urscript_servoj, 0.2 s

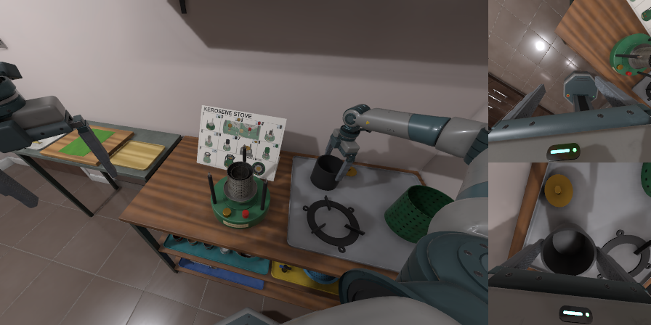R joints 75 78 -90 88 -93 76 -60, 519 -621 99, 0 0 -100, -95 32 0, 128. L joints 107 45 -81 120 -69 102 -91, 483 205 396, 0 0 -100, 20 -98 0, 128. Torso joints 780. Base. Camera 132 -32 689, 67 -27 -70, -37 -93 0
servoj([1.3108, 1.3560, -1.5628, 1.5444, -1.6197, 1.3213, -1.0527]) # right
rq_move(0) # right
servoj([1.8683, 0.7869, -1.4143, 2.0885, -1.1995, 1.7737, -1.5876]) # left
rq_move(0) # left
set_torso([0.780])
set_base([0.000, 0.000, 0.0000])

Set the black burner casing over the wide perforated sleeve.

servoj([1.3162, 1.3529, -1.5691, 1.5508, -1.6195, 1.3195, -1.0437]) # right
servoj([1.8687, 0.7861, -1.4141, 2.0880, -1.1991, 1.7739, -1.5871]) # left
set_base([0.000, 0.000, 0.0005])
